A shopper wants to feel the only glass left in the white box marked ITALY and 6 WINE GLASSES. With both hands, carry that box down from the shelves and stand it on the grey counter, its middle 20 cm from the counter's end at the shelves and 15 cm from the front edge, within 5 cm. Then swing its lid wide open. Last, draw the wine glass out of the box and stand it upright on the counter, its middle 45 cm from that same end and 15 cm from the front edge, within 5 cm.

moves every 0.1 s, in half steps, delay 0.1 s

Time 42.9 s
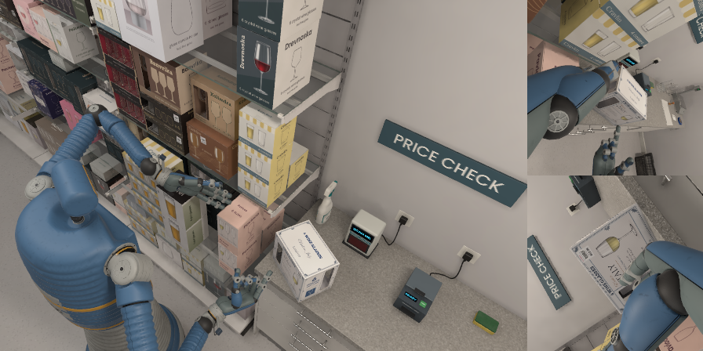C546 R510888470530425559580553527109t531482696i527667698m510568618r481563606e426875339 L452837520550516415426457448046t592335618i547271655m507255663r470274662e311802630

Rm500499494r500500494
Rm500499494r500498496
Rm500499494r500498496
Rm500499495r500498496
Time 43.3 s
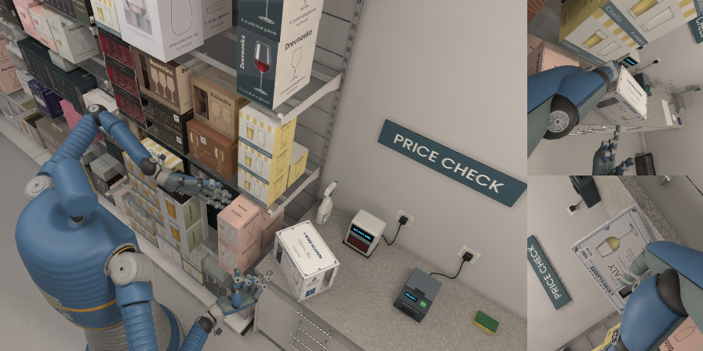C546 R510888470530425559580553527109t531482696i527667698m510567610r481563599e426875339 L452837520550516415426457448046t592335618i547271655m507255663r470274662e311802630

Rm500498496r500498496
Rm500498496
hold
hold
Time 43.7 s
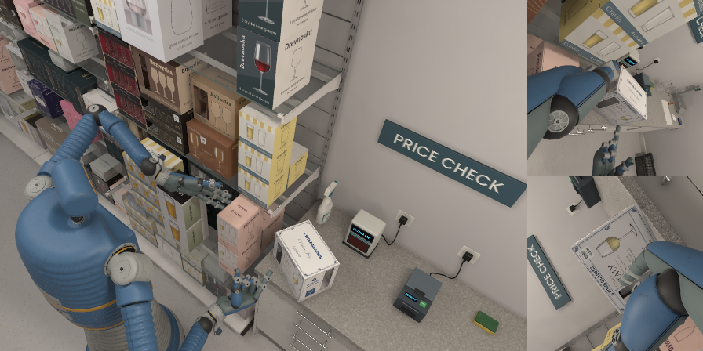C546 R510888470530425559580553527108t531482696i527667698m510565604r481560595e426875339 L452837520550516415426457448046t592335618i547271655m507255663r470274662e311802630

R500496506506500502500
R501498512512498505500
R506498523519496509500
R508500531527492514500
